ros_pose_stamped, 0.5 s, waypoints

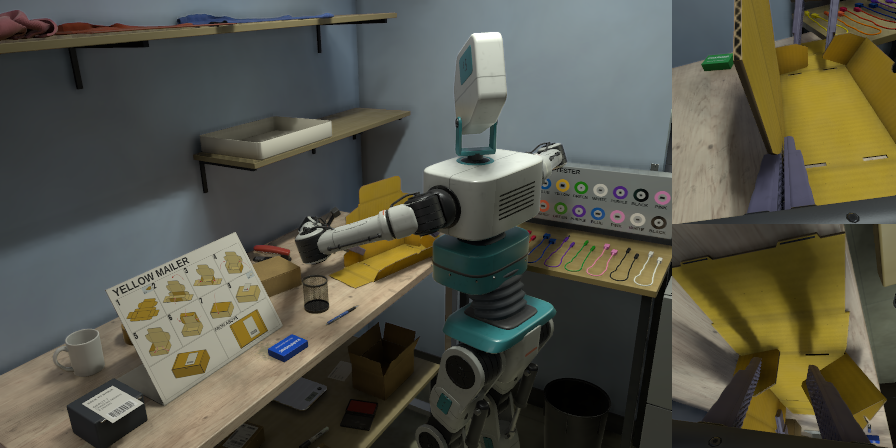R 435 -209 42, 27 64 -72, -93 37 -1, 56. L 521 26 43, -2 -82 -57, -100 2 -1, 3. Base. Camera -863 1316 850, 71 -61 -35, -66 -75 -5
right_pose: {position: {x: 0.4353, y: -0.2093, z: 0.0424}, orientation: {x: -0.519, y: 0.767, z: 0.207, w: 0.314}}
right_gripper: {position: 0.0564}
left_pose: {position: {x: 0.5212, y: 0.0256, z: 0.0433}, orientation: {x: 0.618, y: -0.635, z: 0.326, w: 0.330}}
left_gripper: {position: 0.0025}
base: {forward: 0.0000, left: 0.0000, turn_left: 0.000}

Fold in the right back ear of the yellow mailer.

right_pose: {position: {x: 0.4736, y: -0.1381, z: 0.0416}, orientation: {x: -0.486, y: 0.786, z: 0.201, w: 0.326}}
left_pose: {position: {x: 0.5223, y: 0.0260, z: 0.0413}, orientation: {x: 0.620, y: -0.634, z: 0.329, w: 0.325}}
left_gripper: {position: 0.0000}
